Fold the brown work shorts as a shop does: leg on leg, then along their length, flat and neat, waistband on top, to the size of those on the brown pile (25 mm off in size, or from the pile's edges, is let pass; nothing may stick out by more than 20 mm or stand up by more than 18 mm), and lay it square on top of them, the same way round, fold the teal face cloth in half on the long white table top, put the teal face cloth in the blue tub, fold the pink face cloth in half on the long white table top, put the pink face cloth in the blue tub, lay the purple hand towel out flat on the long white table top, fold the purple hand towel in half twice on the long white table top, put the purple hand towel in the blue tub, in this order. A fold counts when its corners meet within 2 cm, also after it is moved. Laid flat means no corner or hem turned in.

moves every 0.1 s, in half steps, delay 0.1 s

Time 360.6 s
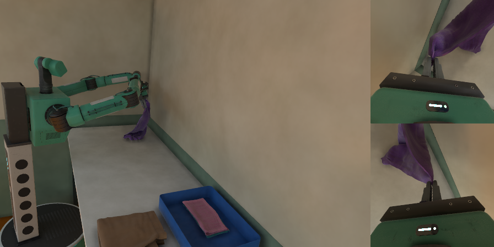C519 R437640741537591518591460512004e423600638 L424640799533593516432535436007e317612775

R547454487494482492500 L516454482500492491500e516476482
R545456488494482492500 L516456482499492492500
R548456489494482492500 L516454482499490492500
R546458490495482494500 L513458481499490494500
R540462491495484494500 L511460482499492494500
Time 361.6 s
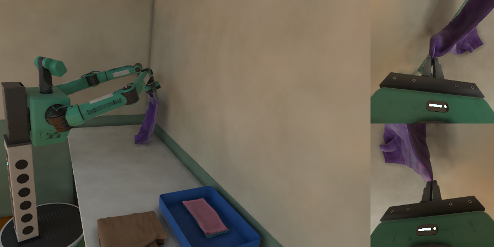C519 R457623737540589520581455538004e422595636 L431623792541589520445541427007e322604768

R497498499
hold
hold
L496498500
R496500500
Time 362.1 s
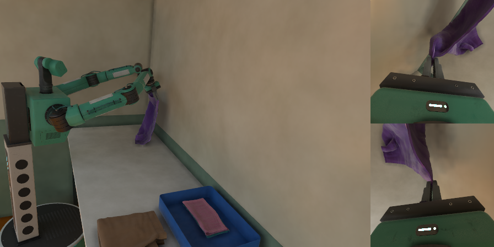C519 R458623737540589520581455538004e422595636 L431623792541589520445541427007e322604769

L496498500
hold
hold
hold
hold
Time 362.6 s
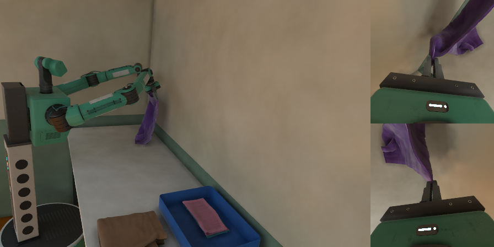C519 R457623737540589520581455538004e422595636 L431623792541589520445541427007e322604769

R497494497 L497496499
R497486497e496490506 L497486499e506488493
R497474499e498476505 L497474497e506474495
R497460499e499466507 L497460497e506464495
R497452497e499460507 L497452497e508460494
